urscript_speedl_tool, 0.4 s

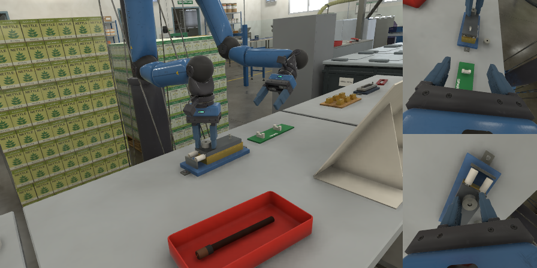R -12 321 767, 0 100 0, -97 0 23, 39. L 215 262 957, -64 59 -50, -62 0 79, 80. Base. Camera 390, -3 35 94, 100 8 0

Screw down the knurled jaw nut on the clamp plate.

speedl(in_tool([0.000, 0.001, -0.001, 0.01, 0.02, -1.60]), a=5) # right
rq_move(200) # right
speedl(in_tool([0.000, 0.000, 0.000, 0.00, 0.00, 0.00]), a=5) # left
rq_move(39) # left
set_base([0.000, 0.000, 0.000])
